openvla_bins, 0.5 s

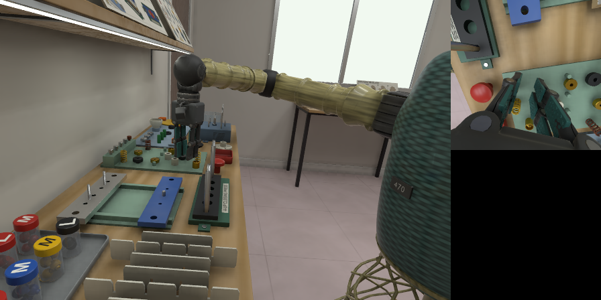R -115 4 804, -8 95 30, -90 -20 40, 27. Base. Camera 315, 7 -95 -30

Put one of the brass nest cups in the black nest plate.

142 126 129 133 80 111 68 128 128 128
